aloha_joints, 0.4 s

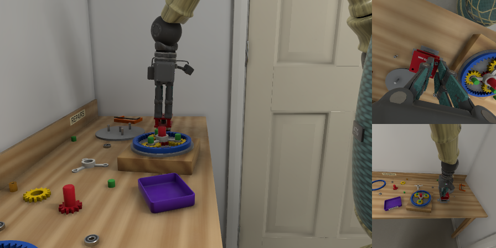R joints 151 -11 -12 117 28 -37 139, 662 -248 93, 5 2 -100, -24 97 0, 13. Torso joints 496. Camera 392 642 295, 21 -94 -25, -98 -22 0
[2.644, -0.195, -0.201, 2.042, 0.491, -0.638, 2.420, 0.12, 0.496]

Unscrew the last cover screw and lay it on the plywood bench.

[2.646, -0.178, -0.189, 2.041, 0.464, -0.633, 2.371, 0.00, 0.496]
